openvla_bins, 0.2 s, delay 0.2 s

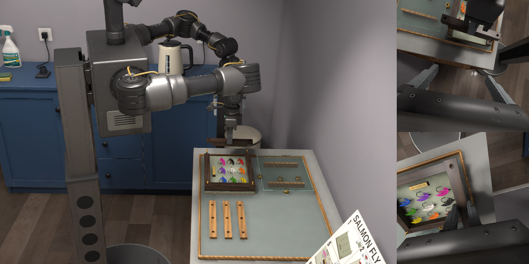R 129 30 1865, -1 88 48, 5 -48 88, 21. L 134 -83 1972, -1 100 4, -100 -1 0, 110. Base. Camera 1850, 1 -88 -48

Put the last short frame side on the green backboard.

127 134 132 128 128 128 0 128 128 128 128 128 128 255 128 128 128
